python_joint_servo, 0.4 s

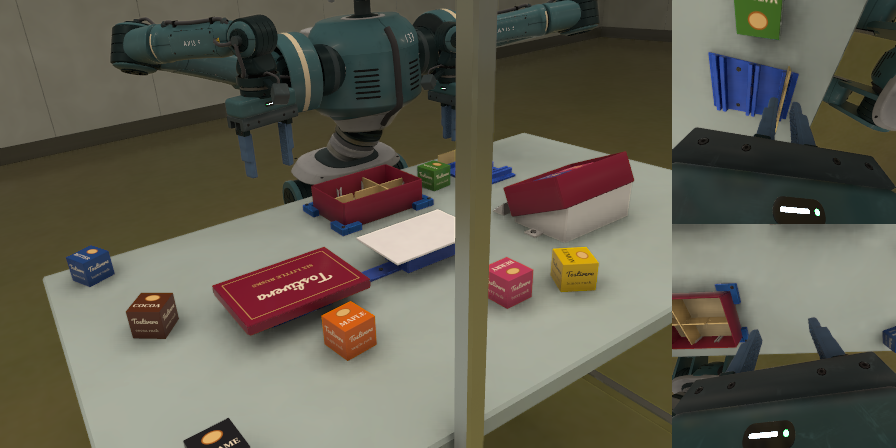R joints 8 109 5 117 113 -93 16, 330 -401 156, 0 0 -100, 20 -98 0, 66. L joints 105 32 -89 140 105 -85 19, 239 83 84, 0 0 -100, -100 0 0, 18. Torso joints 315. Base. Camera 1210 -765 469, -80 44 -42, 51 86 -8
right.servo_j([0.135, 1.898, 0.088, 2.046, 1.964, -1.619, 0.276])
right.gripper.move(0.066)
left.servo_j([1.829, 0.551, -1.560, 2.451, 1.825, -1.491, 0.325])
left.gripper.move(0.018)
torso.move(0.315)
base.move(0.000, 0.000, 0.000)

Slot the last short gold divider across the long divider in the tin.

left.servo_j([1.798, 0.549, -1.597, 2.463, 1.764, -1.474, 0.337])
left.gripper.move(0.014)
